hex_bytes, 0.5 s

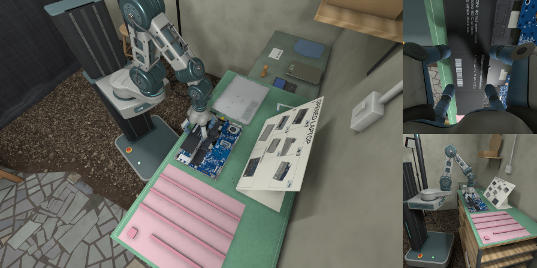R 2 742 484, 0 100 0, 29 0 -96, 92, tips 0 -56 157, 55 0 157, 0 56 157, -55 0 157. Base. Camera 797, 1 85 52, 100 -2 0

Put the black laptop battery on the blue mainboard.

80D80094A8008008008498008008008047F38078008008008007F3805800800800
